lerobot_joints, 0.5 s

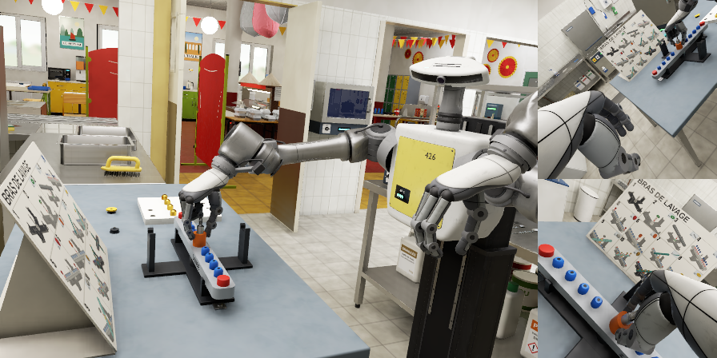R joints 73 31 -59 95 47 -83 61, 733 0 86, 0 0 -100, 98 21 0, 12, tips 15 30 134, 17 68 135, 7 48 68, -11 46 61. L joints 2 86 32 130 92 -85 26, 467 451 220, 0 0 -100, -97 26 0, 36, tips 14 -24 134, 25 -77 135, 7 -77 135, -11 -77 131. Torso joints 649. Base. Camera 964 911 440, -39 -89 -23, -92 38 9
{"right_j1.pos": 73.3, "right_j2.pos": 31.0, "right_j3.pos": -58.8, "right_j4.pos": 94.8, "right_j5.pos": 46.9, "right_j6.pos": -82.5, "right_j7.pos": 61.1, "right_grip.pos": 12, "right_thumb_x.pos": 15.1, "right_thumb_y.pos": 29.7, "right_thumb_z.pos": 133.8, "right_index_x.pos": 17.3, "right_index_y.pos": 68.2, "right_index_z.pos": 135.1, "right_middle_x.pos": 7.2, "right_middle_y.pos": 48.4, "right_middle_z.pos": 67.9, "right_ring_x.pos": -10.8, "right_ring_y.pos": 46.5, "right_ring_z.pos": 60.6, "left_j1.pos": 1.7, "left_j2.pos": 85.6, "left_j3.pos": 31.9, "left_j4.pos": 130.5, "left_j5.pos": 92.2, "left_j6.pos": -85.0, "left_j7.pos": 26.1, "left_grip.pos": 35, "left_thumb_x.pos": 14.3, "left_thumb_y.pos": -24.2, "left_thumb_z.pos": 133.8, "left_index_x.pos": 24.8, "left_index_y.pos": -76.7, "left_index_z.pos": 135.4, "left_middle_x.pos": 6.6, "left_middle_y.pos": -76.7, "left_middle_z.pos": 135.3, "left_ring_x.pos": -11.1, "left_ring_y.pos": -77.0, "left_ring_z.pos": 131.3, "t1.pos": 648.9, "forward.pos": 0.0, "left.pos": 0.0, "turn_left.pos": 0.0}

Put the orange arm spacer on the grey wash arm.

{"right_j1.pos": 73.3, "right_j2.pos": 30.9, "right_j3.pos": -58.8, "right_j4.pos": 94.8, "right_j5.pos": 46.8, "right_j6.pos": -82.9, "right_j7.pos": 61.5, "right_grip.pos": 14, "right_thumb_x.pos": 15.0, "right_thumb_y.pos": 27.9, "right_thumb_z.pos": 133.8, "right_index_x.pos": 17.7, "right_index_y.pos": 70.2, "right_index_z.pos": 135.3, "right_middle_x.pos": 7.1, "right_middle_y.pos": 48.0, "right_middle_z.pos": 68.3, "right_ring_x.pos": -10.8, "right_ring_y.pos": 45.9, "right_ring_z.pos": 60.7, "left_j1.pos": 1.7, "left_j2.pos": 85.6, "left_j3.pos": 31.9, "left_j4.pos": 130.4, "left_j5.pos": 92.2, "left_j6.pos": -85.0, "left_j7.pos": 26.1, "left_grip.pos": 35, "left_thumb_x.pos": 14.4, "left_thumb_y.pos": -24.1, "left_thumb_z.pos": 133.5, "left_index_x.pos": 24.9, "left_index_y.pos": -76.8, "left_index_z.pos": 135.5, "left_middle_x.pos": 6.6, "left_middle_y.pos": -76.5, "left_middle_z.pos": 135.0, "left_ring_x.pos": -11.1, "left_ring_y.pos": -77.1, "left_ring_z.pos": 131.6, "t1.pos": 648.8, "forward.pos": 0.1, "left.pos": 0.0, "turn_left.pos": 0.0}
